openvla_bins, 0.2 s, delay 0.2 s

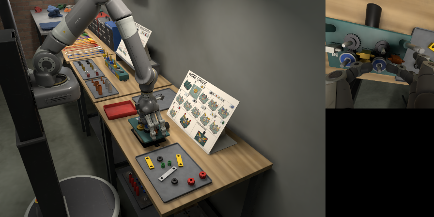R -75 90 1332, 0 86 51, 59 41 -70, 31, tips 0 -29 159, 30 95 176, 0 25 161, -30 95 176. Base. Camera 863, 1 -85 -52

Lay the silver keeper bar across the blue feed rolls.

136 119 109 128 146 139 65 128 128 128 128 141 121 128 129 128 128 142 121 128 128 128
